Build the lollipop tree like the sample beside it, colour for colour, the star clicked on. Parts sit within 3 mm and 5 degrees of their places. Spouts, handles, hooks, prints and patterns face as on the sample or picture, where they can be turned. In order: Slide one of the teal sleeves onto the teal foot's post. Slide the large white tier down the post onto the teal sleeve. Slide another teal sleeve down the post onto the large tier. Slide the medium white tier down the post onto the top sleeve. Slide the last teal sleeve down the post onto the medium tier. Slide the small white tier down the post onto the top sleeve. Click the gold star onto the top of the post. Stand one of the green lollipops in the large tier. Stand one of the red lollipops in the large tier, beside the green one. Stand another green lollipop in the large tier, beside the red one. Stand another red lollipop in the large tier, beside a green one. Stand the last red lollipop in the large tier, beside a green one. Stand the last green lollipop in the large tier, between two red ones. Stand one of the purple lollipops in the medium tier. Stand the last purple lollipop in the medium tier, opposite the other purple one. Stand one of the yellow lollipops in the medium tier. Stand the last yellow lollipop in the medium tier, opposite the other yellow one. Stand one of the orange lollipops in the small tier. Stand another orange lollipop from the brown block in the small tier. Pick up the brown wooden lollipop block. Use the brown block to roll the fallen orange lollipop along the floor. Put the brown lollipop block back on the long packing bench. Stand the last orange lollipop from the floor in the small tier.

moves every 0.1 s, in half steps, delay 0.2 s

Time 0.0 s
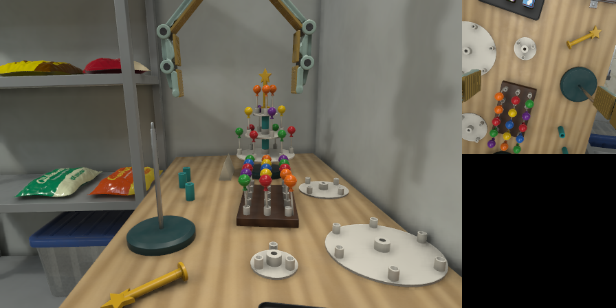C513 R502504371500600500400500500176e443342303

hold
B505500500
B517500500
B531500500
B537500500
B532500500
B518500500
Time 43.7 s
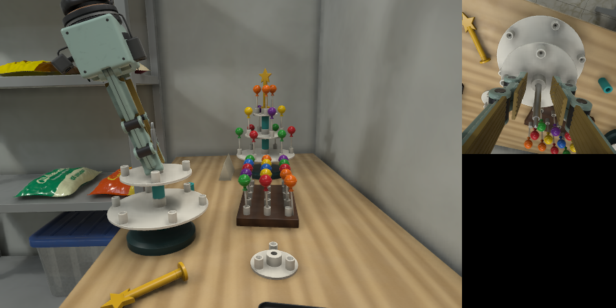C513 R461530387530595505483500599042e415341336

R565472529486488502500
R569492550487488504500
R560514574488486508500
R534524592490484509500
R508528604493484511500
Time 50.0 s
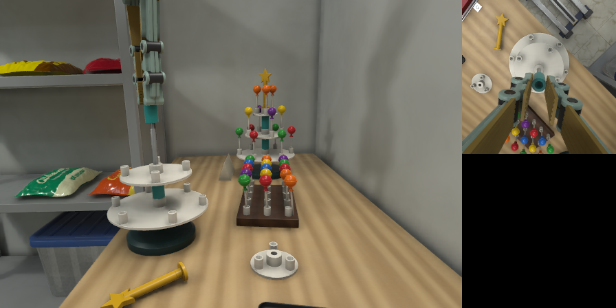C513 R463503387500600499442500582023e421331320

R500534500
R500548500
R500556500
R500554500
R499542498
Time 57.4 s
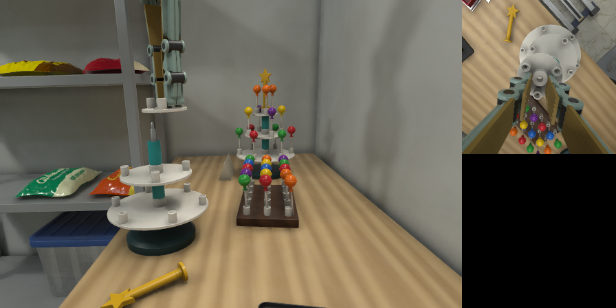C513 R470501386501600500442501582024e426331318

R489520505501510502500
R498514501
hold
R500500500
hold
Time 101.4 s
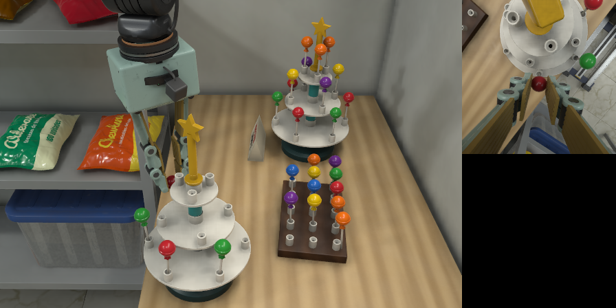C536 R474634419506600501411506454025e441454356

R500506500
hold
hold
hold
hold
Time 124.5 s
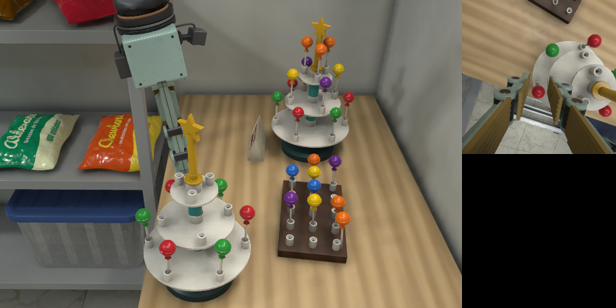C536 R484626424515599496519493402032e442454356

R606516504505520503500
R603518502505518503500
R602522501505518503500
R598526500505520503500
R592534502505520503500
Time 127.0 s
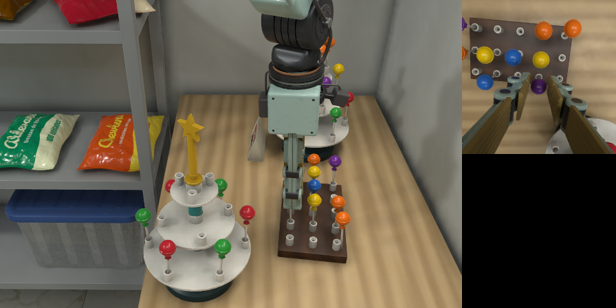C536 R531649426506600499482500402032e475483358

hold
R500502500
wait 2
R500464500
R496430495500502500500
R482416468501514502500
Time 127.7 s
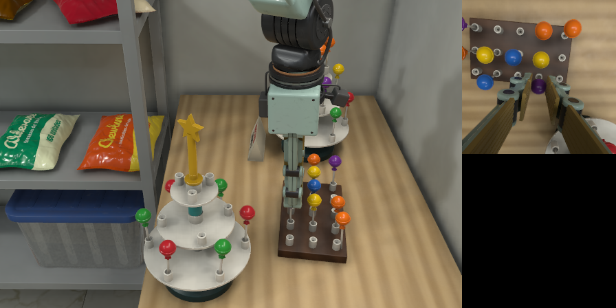C536 R531647426506600499482500402025e475481357

R468436441499526504500
R458444423500530506500
R454444418500532506500
R454446416498534507500
R454446418496534507500
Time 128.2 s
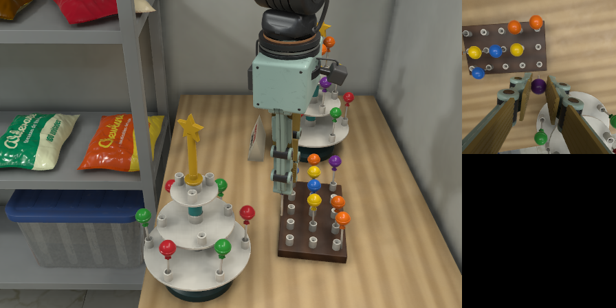C536 R523628411504600501462502407025e469460345

R449444421496532507500
R445446427497532509500
R438446433497534509500
R432448441497534509500
R424458456496534507500
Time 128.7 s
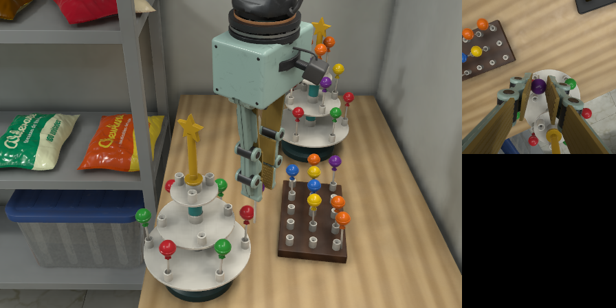C536 R509614391500600501436501423025e461440330

R423474473496534507500
R440502489496530507500
R462524499496524507500
R483532505498518507500
R493524506500510506500
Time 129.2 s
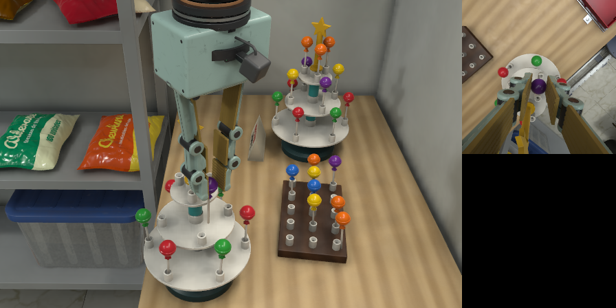C536 R493609384497600501418498442025e452431324

R499512502499504504500
hold
hold
hold
R500504500499500498500
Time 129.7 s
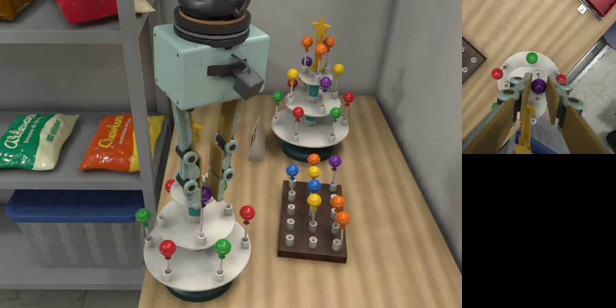C536 R492613385493600500415495448025e454435328

R500506500
R500510500499500498500
R500512500
R500514500
R500512500
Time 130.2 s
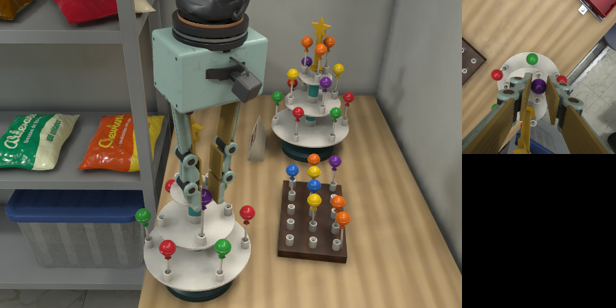C536 R492615385495600500415495448025e455436329

R500512500
R498512501
R500512500
R500510500500500500507
hold
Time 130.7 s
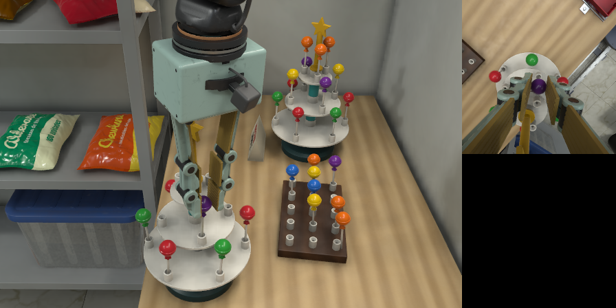C536 R492618385495600500415495448025e456438331

hold
R500500500
hold
hold
hold
R502480501
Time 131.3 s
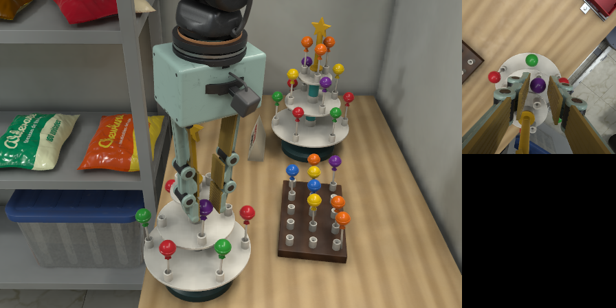C536 R492619385495600500415495448032e456438331

R506462505
R526458525499492498500
R549474552499486496500
R566498574498484499500
R572514579499482498500
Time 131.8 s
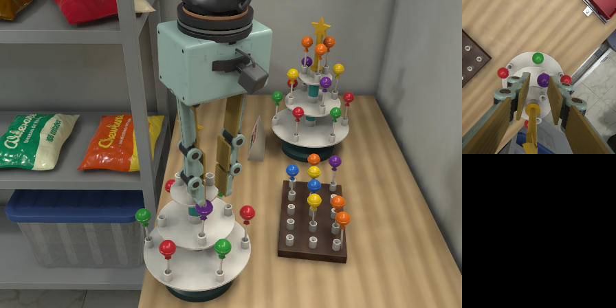C536 R497612391496600500417497444032e455437330

R577524583501484496500
R575528584503484495500
R573528584503484495500
R575532582504486493500
R575532582504486493500
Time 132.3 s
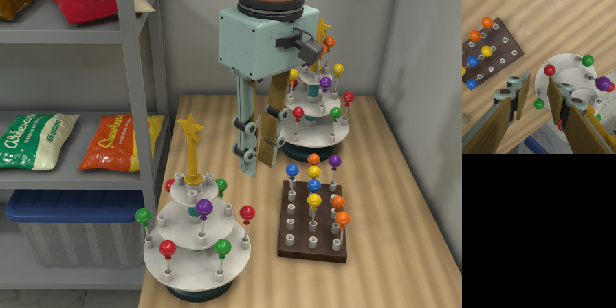C536 R517616412497600497427496432032e465455343

R575530584505484494500
R575530584505484494500
R575532582504486493500
R575534582506486492500
R575538582504484493500
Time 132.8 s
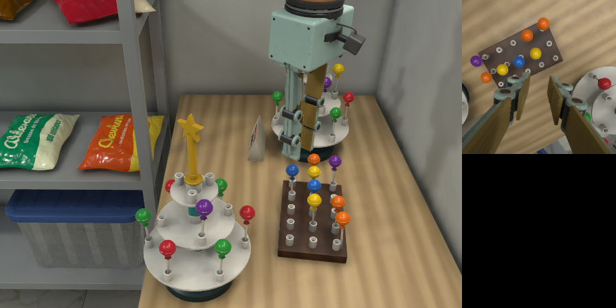C536 R534623432499600497436497423032e473474353

R569542577504484493500
R564548573505484494500
R553552559507486494500
R543556546506488492500
R526548530505490494500
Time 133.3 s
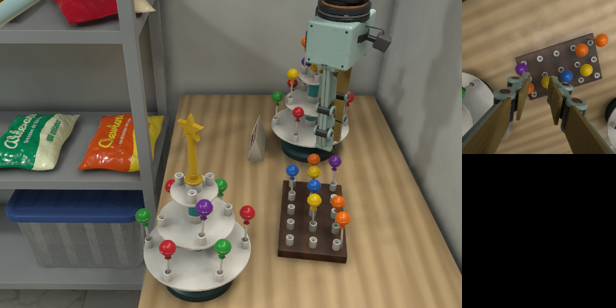C536 R553634453502600497448499415032e483512366

R513536517505494494500
R506522505
R501506502503498497500
hold
hold
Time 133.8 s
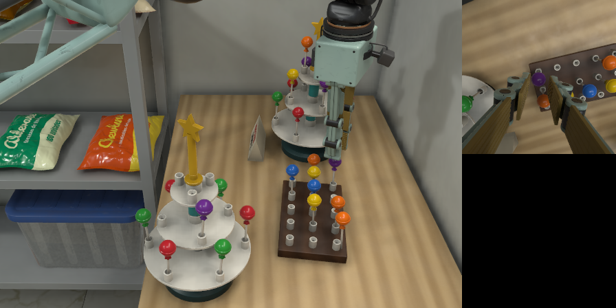C536 R556642457505600499452501412032e485522368

R502508499
R502518499
R502528499
R500528500
R500524500
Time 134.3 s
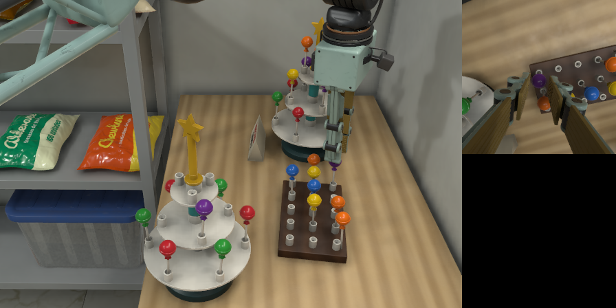C536 R557645457505600499453502412032e485523368

R500516500
hold
hold
hold
R500500500499500498492
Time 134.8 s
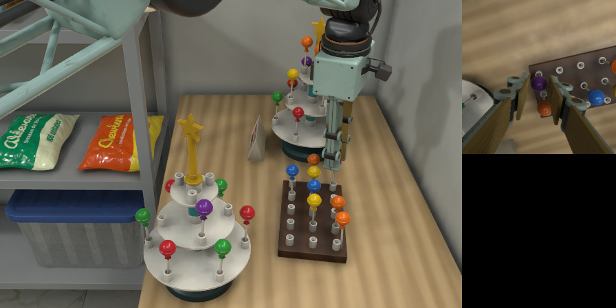C536 R557649457505600499453502412032e485525368

hold
hold
hold
R500502500
hold
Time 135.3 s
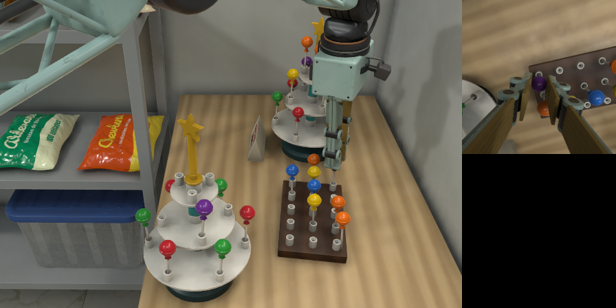C536 R557649457506600499453502412025e485525368

hold
R500464500
R496428499500502500500
R483400493502510499500
R469408486502520501500
R448420474501526502500
R433434466498526501500
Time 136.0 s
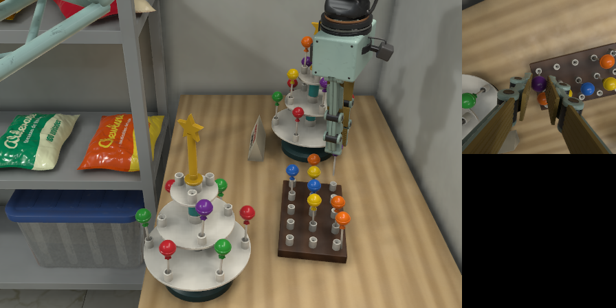C536 R555634456506600500449504414025e482508365

R421448459498526501500
R413456455499524502500
R410464452499524502500
R408470452499524502500
R407474453497522503500
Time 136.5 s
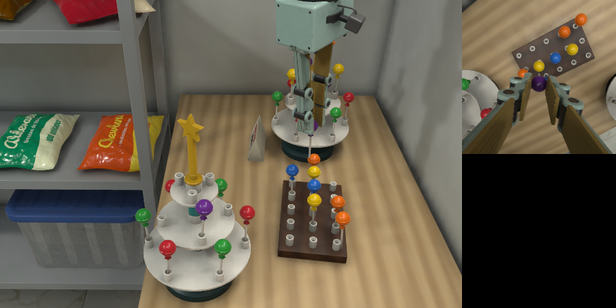C536 R535619445507600501430506429025e469476358

R407474453497522505500
R408474452497522505500
R408474450497522503500
R408478450497524503500
R406480451499524502500
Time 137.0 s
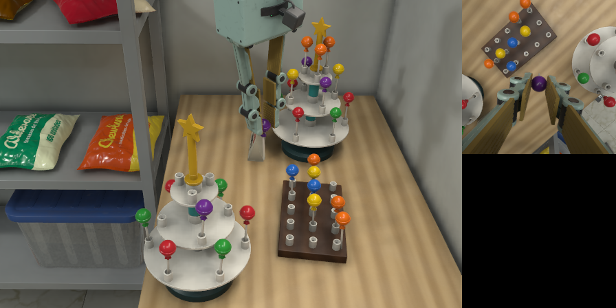C536 R511612432507600501417507445025e454454350

R410486450499524504500
R412492449497526505500
R428508455497524505500
R445524464497522503500
R470528476497516503500
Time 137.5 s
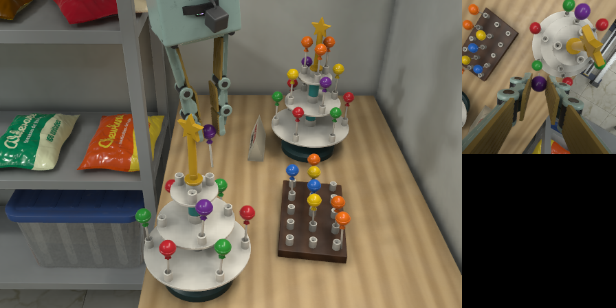C536 R487608419508600501406508466025e441440343

R488524487497510503500
R499514496
hold
R500500500
hold
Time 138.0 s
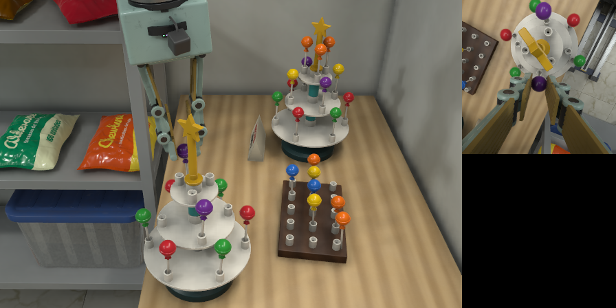C536 R481613414507600500403506476025e440441344

hold
R501504502
R501508502498500499500
R500512500
R500512500
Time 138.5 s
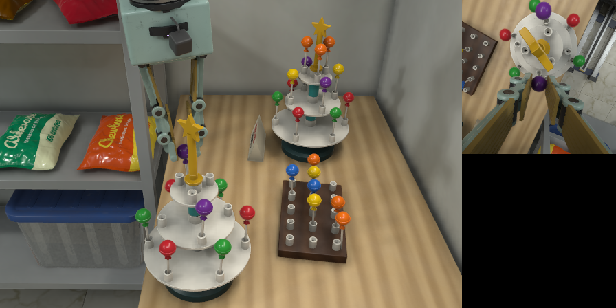C536 R481614414506600499403506476025e441442345

R501512498
R500514500
R500514500
R500512500
R500510500
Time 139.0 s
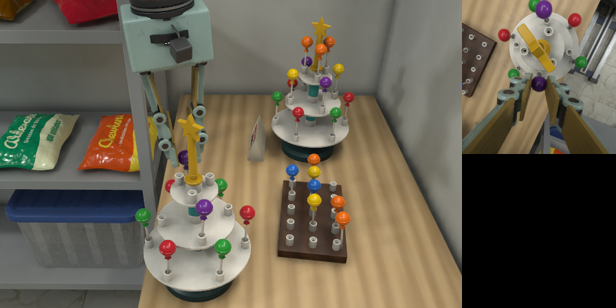C536 R481617414507600498403506475025e441444347

R500510500500500500507
hold
R500502500
hold
hold
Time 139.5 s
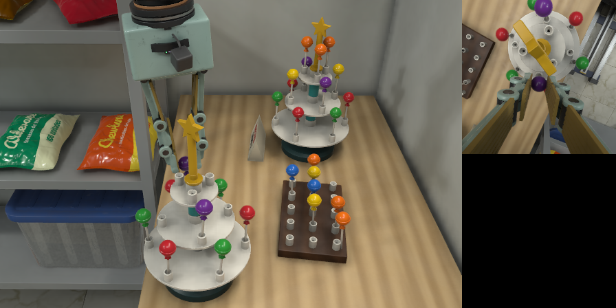C536 R482619414507600498403506475032e442445348

hold
R502498501
hold
R505498503
hold
R502500501
hold
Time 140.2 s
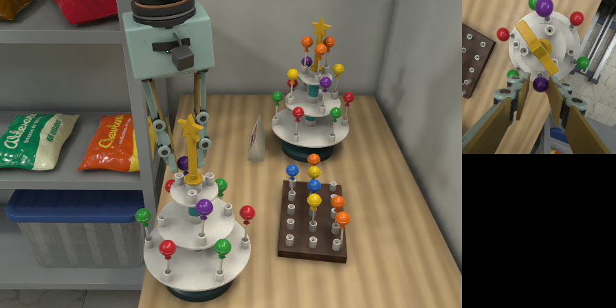C536 R482619415507600498403506475032e442445347

R498500501
R496500499
R496500499
hold
hold
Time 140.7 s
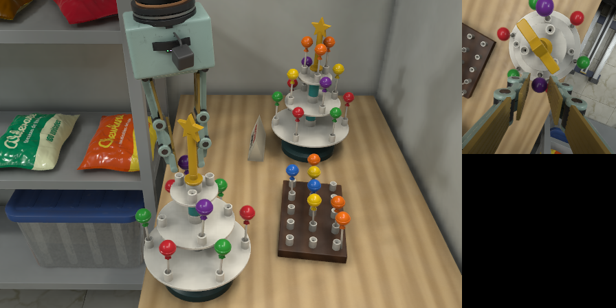C536 R482619415507600498403506475032e442445348

R498480501
R501462502500502500500
R518458503502514499500
R542474506502526499500
R568490511501534502500
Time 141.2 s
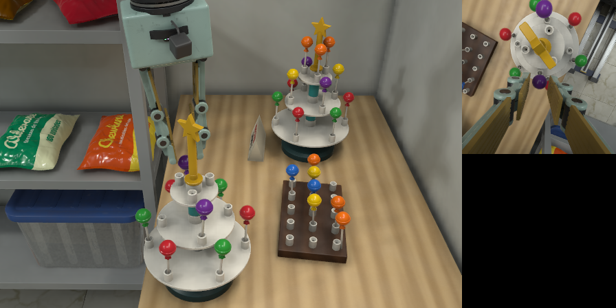C536 R483613415507600499402507479032e441442345

R581502513502536501500
R594514514502536499500
R596520515504536499500
R599524516504536499500
R600528514503536497500
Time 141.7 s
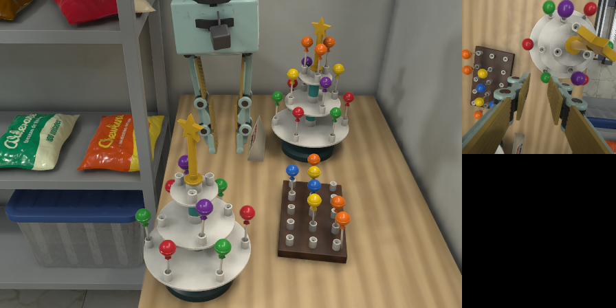C536 R504613418505600498401505512032e454450346

R596532513503536497500
R589536513505536496500
R581544513505536496500
R570552510505536496500
R559562509505536496500
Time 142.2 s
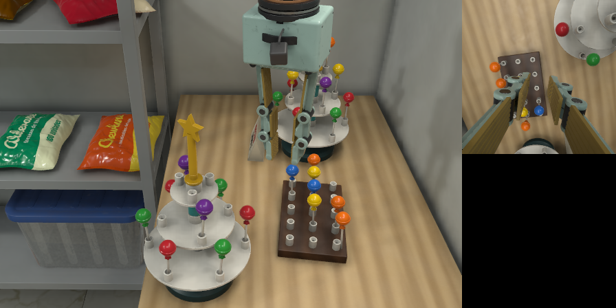C536 R527621422504600498409504542032e467462348

R548566507505534496500
R530564503505530494500
R518558503503524495500
R507544502503516497500
R502528499503510497500
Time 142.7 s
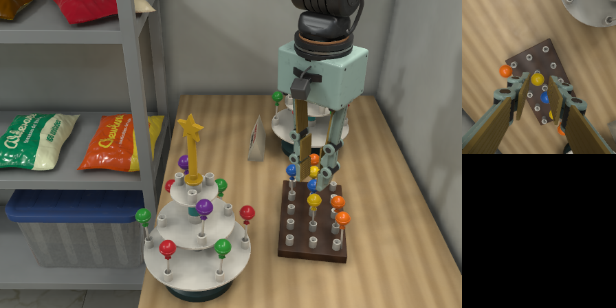C536 R540638424504600499428504569032e479480353

R499514498
hold
R500500500500500500500
hold
hold
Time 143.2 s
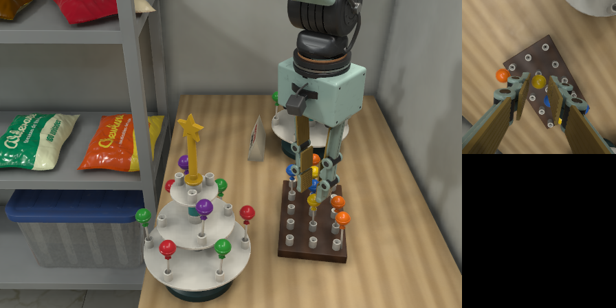C536 R540642424505600500431504572032e479481354

R500508500
R500516500
R502526501
R502528501
R500522500
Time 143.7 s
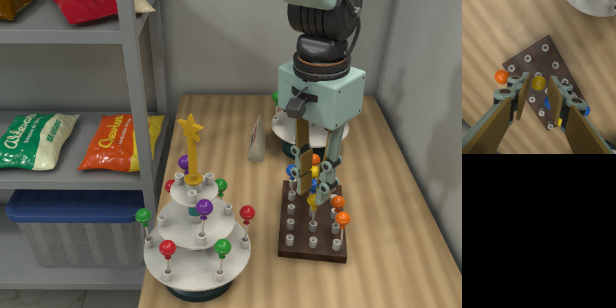C536 R540645424505600499431504572032e480484354

R499516498
hold
R500502500
hold
R500500500500500500492
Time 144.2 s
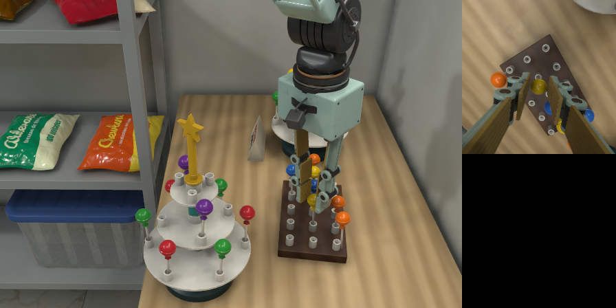C536 R541649424505600500431504572032e481486355

hold
hold
hold
hold
hold
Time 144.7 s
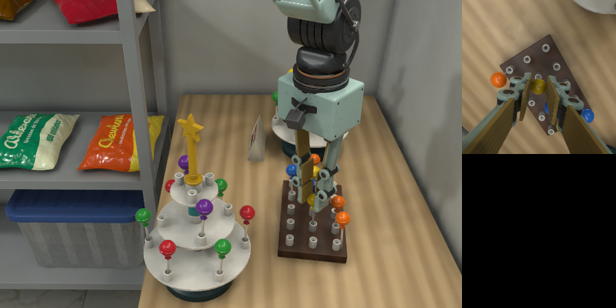C536 R541649424505600500431504572025e481486355

R498464501
R494428502
R471410502500504500500
R445422506501510502500
R423436508501512502500
R413440509501512502500
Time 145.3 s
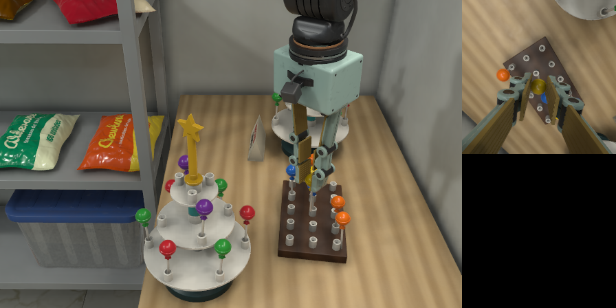C536 R535633424505600501433503575025e475473352

R409448509499510502500
R405452510499510504500
R405452510499512504500
R405454510499512504500
R404454508499510504500
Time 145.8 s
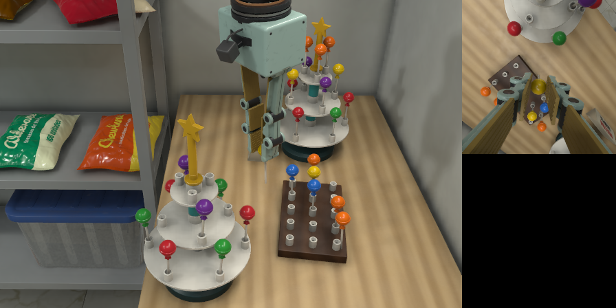C536 R513620426505600502441502581025e462460350

R405454503501510504500
R407452495502512506500
R407452484500512506500
R414450470499512504500
R422452455499512504500
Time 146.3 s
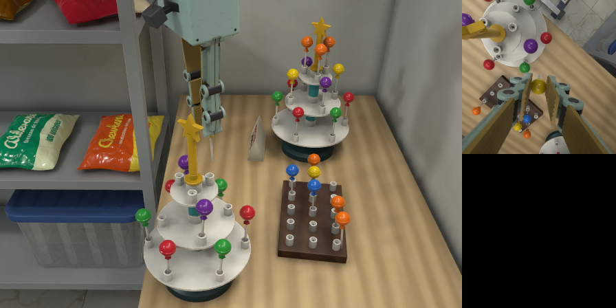C536 R486606426504600503451499587025e442443345

R436452434502512506500
R451460419502512506500
R464476407500514506500
R474496406497516505500
R491534421497516505500
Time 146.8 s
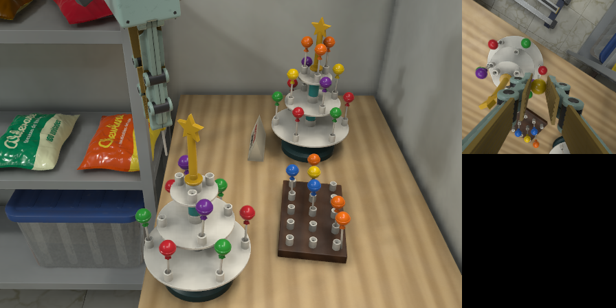C536 R470595408503600506461496592025e432426329

R504566443499516504500
R514578469499514504500
R512566486499510502500
R509544495499506502500
R506528500
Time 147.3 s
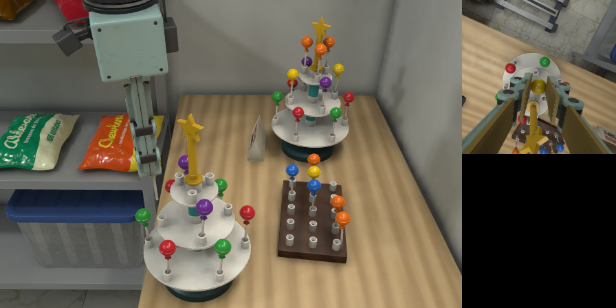C536 R470608395501600507473494596025e435426328

R504512501
hold
hold
hold
hold
R500504500
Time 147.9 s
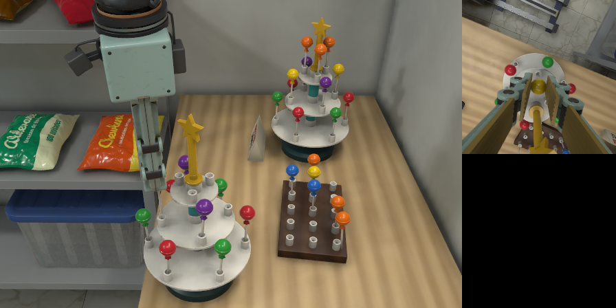C536 R471613395500600506475494597025e439431332

R500508500
R500510500
R500512500
R500512500
R500514500
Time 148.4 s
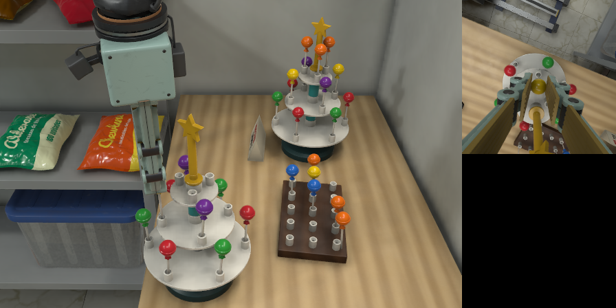C536 R471615395501600506475494597025e440432333

R500512500
R500512500
R500512500
R498510501500500500507
R500506500
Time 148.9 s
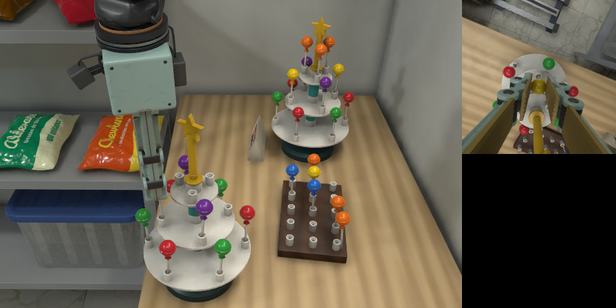C536 R471618395500600506475494597025e441433335

hold
hold
hold
hold
R500480500
R499462504
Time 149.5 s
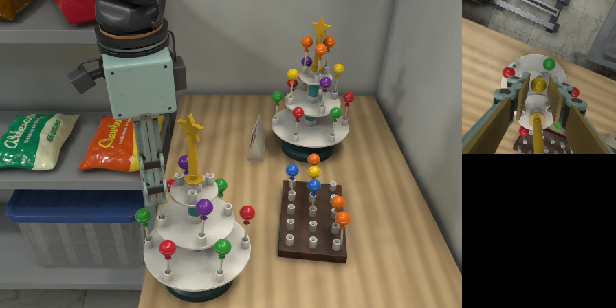C536 R471619395500600506475494597032e441434336

R497454530500496500500
R494466564498492499500
R494484592496490499500
R494500604498490499500
R497514609499490498500
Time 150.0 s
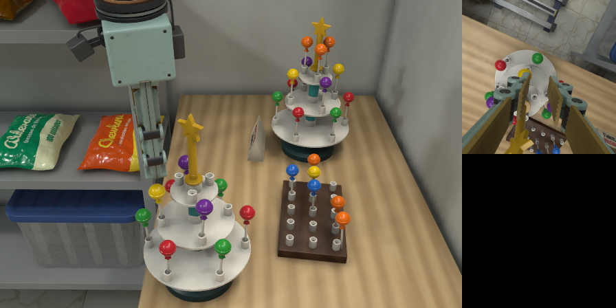C536 R470610406501600505470496595032e437433337

R501518608501490498500
R517520606501490498500
R536524598501488498500
R558528583502488499500
R578530566504488499500
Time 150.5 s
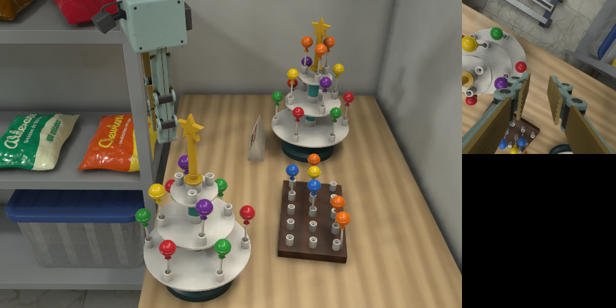C536 R474614434502600501461499592032e438449354

R595530545503488497500
R604530527503490497500
R607528514503492497500
R611526506503492495500
R609526503503490495500
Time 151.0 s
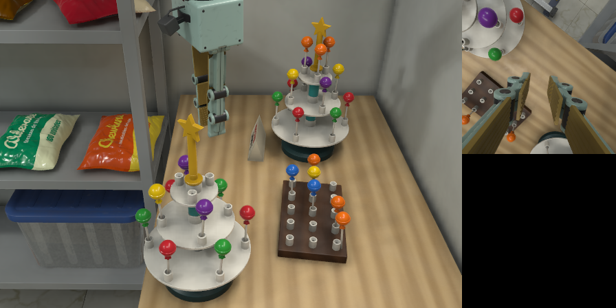C536 R497621445501600500452501588032e452467361

R609528501501490496500
R609530501501492496500
R607532503501492496500
R605538502501490496500
R597546502501490496500
